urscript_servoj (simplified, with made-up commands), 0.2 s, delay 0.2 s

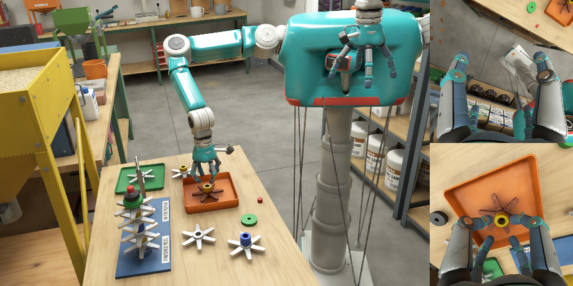R joints 42 88 -75 110 79 -56 82, 337 -470 932, 0 -1 -100, 69 -72 1, 43, tips 0 -28 123, 28 0 123, 0 28 123, -28 0 123. L joints 111 24 -68 75 -70 101 -13, 418 -18 1305, 0 0 -100, 0 -100 0, 126, tips 0 73 123, 73 0 123, 0 -73 123, -73 0 123. Torso joints 592. Base. Camera 1358 -209 1597, -87 -19 -46, -17 98 -8
right: servoj([0.7364, 1.5331, -1.3176, 1.9155, 1.3732, -0.9720, 1.4294])
right: rq_move(168)
right: set_thumb([0.000, -0.028, 0.123])
right: set_index([0.028, 0.000, 0.123])
right: set_middle([0.000, 0.028, 0.123])
right: set_ring([-0.028, 0.000, 0.123])
left: servoj([1.9332, 0.4237, -1.1929, 1.3075, -1.2234, 1.7610, -0.2250])
left: rq_move(0)
left: set_thumb([0.000, 0.073, 0.123])
left: set_index([0.073, 0.000, 0.123])
left: set_middle([0.000, -0.073, 0.123])
left: set_ring([-0.073, 0.000, 0.123])
set_torso([0.592])
set_base([0.000, 0.000, 0.0000])

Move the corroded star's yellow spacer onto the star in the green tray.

right: servoj([0.6920, 1.4536, -1.3366, 1.8313, 1.3217, -0.9244, 1.4289])
right: rq_move(167)
right: set_middle([0.000, 0.028, 0.124])
set_base([0.000, 0.000, 0.0003])
